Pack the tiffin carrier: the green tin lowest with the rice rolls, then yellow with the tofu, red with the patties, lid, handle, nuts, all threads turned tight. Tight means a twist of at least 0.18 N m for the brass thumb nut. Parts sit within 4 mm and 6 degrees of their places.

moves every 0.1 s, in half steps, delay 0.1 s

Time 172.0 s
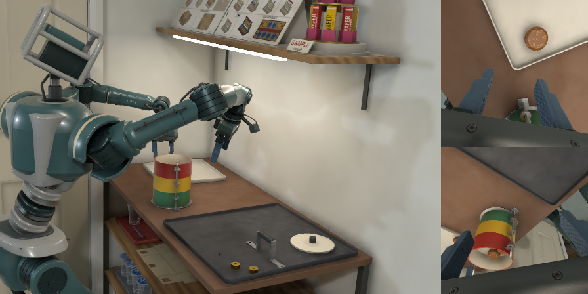C514 R511616684479596519474513404110e498559602 L455650779505599515597499478053e378585761

R607518450492492473500e503508488 L550550557508522500500
R607518450492492473500e502510490 L534552539506514499500
R607518450492492473500e504510493 L516546518504508499500
R605516449492490473500e505512495 L504528507
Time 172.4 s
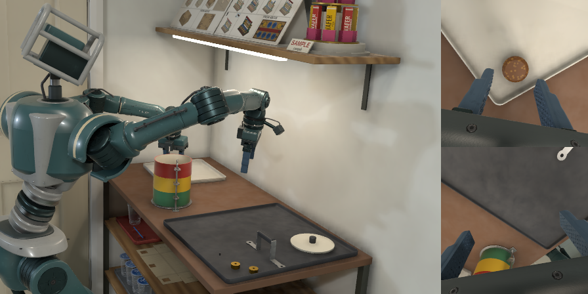C514 R534620673497599513482512402110e498561600 L462661787506598519594500467053e387593757

R605516449490490473500
R607516448490492473500
R609516450490492473500
R607516450490492473500
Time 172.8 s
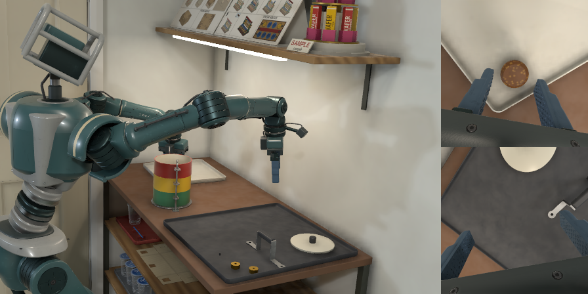C514 R557623662516599506491508401110e500563601 L462662787507598519594500466053e387594757

R607516450490492473500
R604518451490492475500e513528514
R595522457491492477500
R565534471494494484500
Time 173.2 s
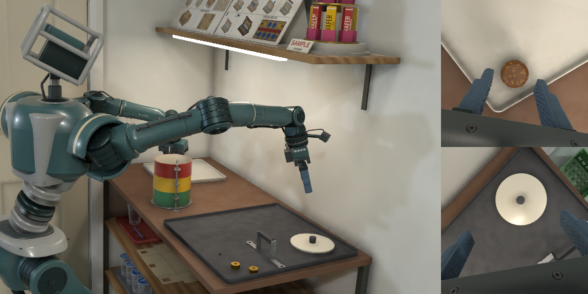C514 R579627651533594500498501400110e502568603 L462662787507598519594500466053e387594757

R532542487496496491500
R511530497 L500500500
hold
hold
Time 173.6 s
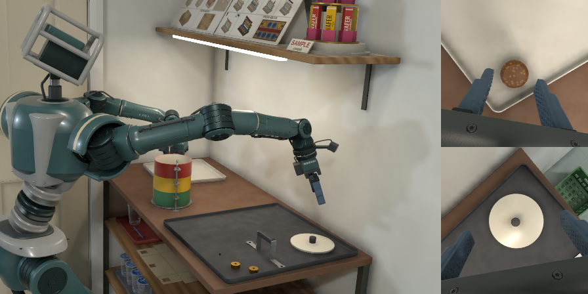C514 R583633649537593499499499400110e503571604 L462662787507598519594500466053e387594757

hold
L502526499
L503550497
L500558498
L500548500
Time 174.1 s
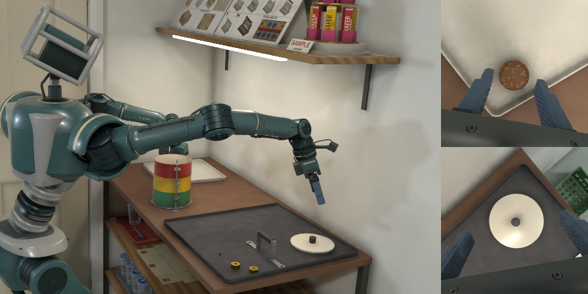C514 R583633649537593499499499400110e503571604 L463669787507598519594500466053e389598756

L500528500
hold
hold
L500500500498500500497
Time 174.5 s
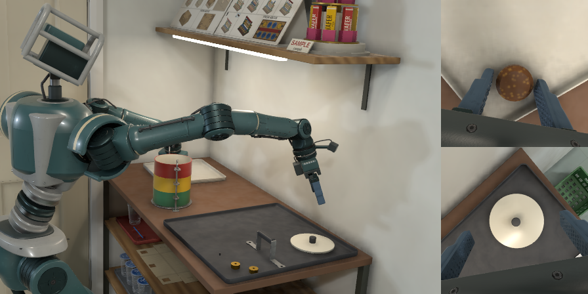C514 R583633649537593499499500400110e503571604 L463674787507598519594500466053e389600755

L500500500498500500496
hold
L500500500500500500497
hold
